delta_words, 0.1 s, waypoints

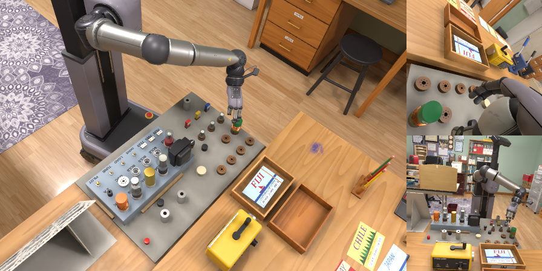R 215 943 749, -1 100 0, 8 0 -100, 49, tips 13 9 105, 20 70 105, 6 70 105, -9 34 56. Base. Camera 1089, 9 82 56, 99 -11 0

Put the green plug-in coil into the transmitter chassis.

R right 30 down 36 away 13 tipright 1 open 1t500499500i500500500m500500500r500500500 B500500500
